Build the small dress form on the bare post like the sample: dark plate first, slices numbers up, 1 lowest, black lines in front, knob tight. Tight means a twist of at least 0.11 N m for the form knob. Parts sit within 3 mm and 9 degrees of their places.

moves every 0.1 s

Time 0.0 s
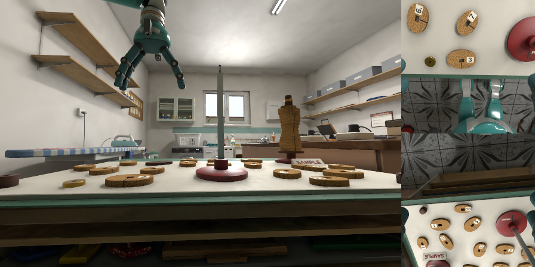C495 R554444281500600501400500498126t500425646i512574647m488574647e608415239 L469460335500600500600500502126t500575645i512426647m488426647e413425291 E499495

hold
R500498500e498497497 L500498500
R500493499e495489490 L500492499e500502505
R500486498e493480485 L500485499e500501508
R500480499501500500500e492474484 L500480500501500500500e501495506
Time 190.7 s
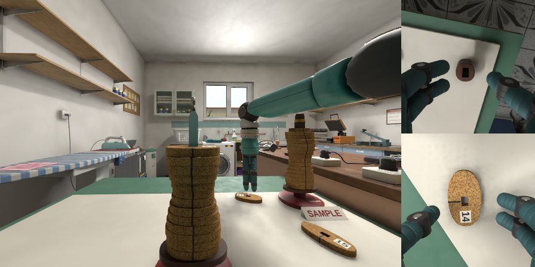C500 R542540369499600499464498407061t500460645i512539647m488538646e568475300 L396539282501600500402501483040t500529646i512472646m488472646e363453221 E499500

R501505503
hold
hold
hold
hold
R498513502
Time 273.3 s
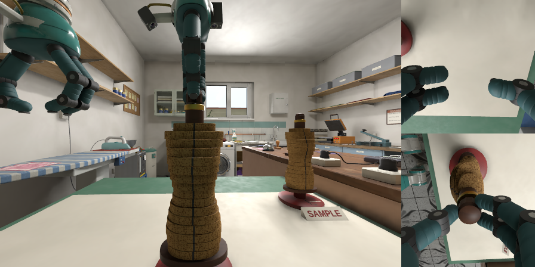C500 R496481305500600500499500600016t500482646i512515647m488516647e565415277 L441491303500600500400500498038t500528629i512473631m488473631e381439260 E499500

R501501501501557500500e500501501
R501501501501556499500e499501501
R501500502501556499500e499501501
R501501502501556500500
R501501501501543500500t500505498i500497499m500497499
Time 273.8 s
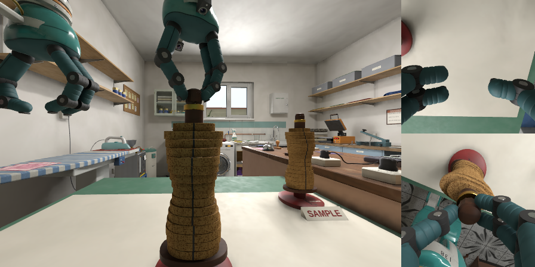C500 R496481305499600500590501543016t500482646i512515647m488516647e565415277 L441491303500600500400500498038t500528629i512473631m488473631e381439260 E499500

R501500501501521499500t500501500i500501500m500499500
Rt500499500i500502500m500502500
Rt500498500i500503500m500503500
Rt500497500i500504500m500504500
R501501500t500495500i500507500m500506500
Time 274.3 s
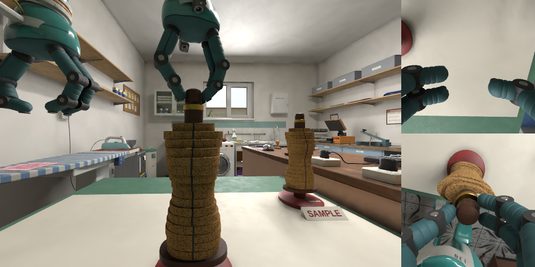C500 R496481305500600501594500533023t500479646i512518647m488519647e564414276 L441491303500600500400500498038t500528629i512473631m488473631e381439260 E499500

Rt500495499i500505500
Rt500498500
hold
Rt500501500
R500500500499487500500e504510509
R500500499499465500500
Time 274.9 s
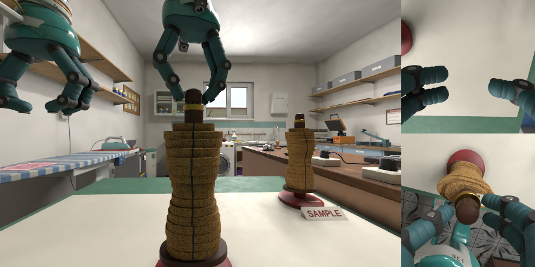C500 R496481305500600500591500540031t500476646i512523647m488523647e565415278 L441491303500600500400500498038t500528629i512473631m488473631e381439260 E499500

R500500500499450500500
R500500500499445500500
R500500500499444500500
R500500499498444500500e504513509
R500500500498444500500
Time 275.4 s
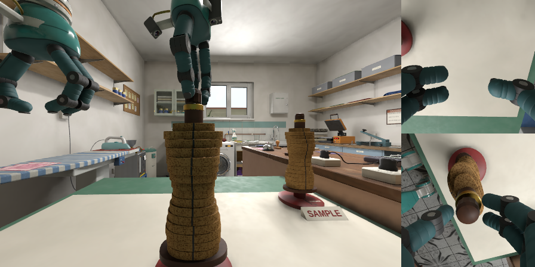C500 R497481305500600500515500599030t500476646i512523647m488523647e568424284 L441491303500600500400500498038t500528629i512473631m488473631e381439260 E499500

R500500500499444500500
R501500500499444500500e502511507
R501500500499444500500e500506504
R500500500499445500500
R500501500499445500500e500512507
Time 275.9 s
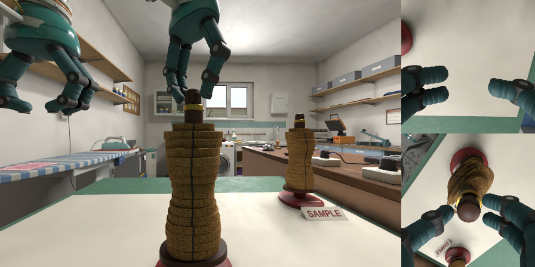C500 R497481305500600500421500562030t500476646i512523647m488523647e569430288 L441491303500600500400500498038t500528629i512473631m488473631e381439260 E499500

R500500501499444500500
R500500501499444500500e498512507
R500500500499444499500
R500500500499444499500
R499500501499444500500e497511506
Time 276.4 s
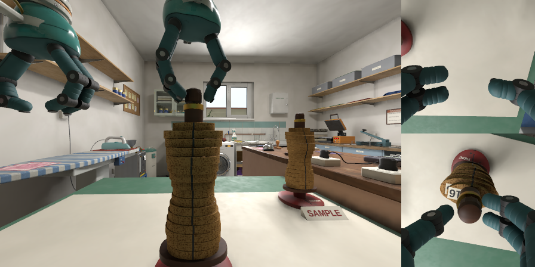C500 R497481305500600500408500461030t500476646i512523647m488523647e569437292 L441490303500600500400500498038t500528629i512473631m488473631e381439260 E499500

R499500501499444500500
R499500501499444500500
R499501500499444500500e498506503
R499500500499444500500e500496499
R500500500499444499500e500496498
